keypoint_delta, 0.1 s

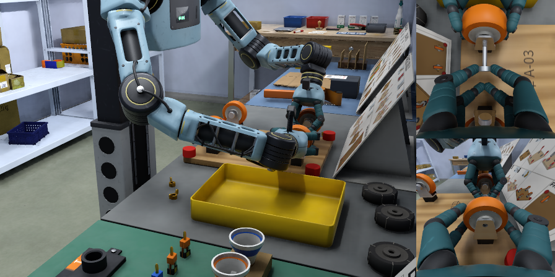R 225 388 1071, 38 21 90, 92 0 -39, 61, tips 18 -39 131, 19 39 131, -19 39 131, -19 -39 131. L 257 396 1153, -20 86 -47, -92 0 39, 16, tips 18 14 131, 19 -18 130, -19 -8 130, -19 4 130. Base. Camera 1316, 0 34 94, 100 1 0

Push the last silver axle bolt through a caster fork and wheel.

R500500500513499494486500505t500506499i500488499m500488499r500512499 L502500506513499493487499505t500493498i500510496m500507497r500494497 B500500500
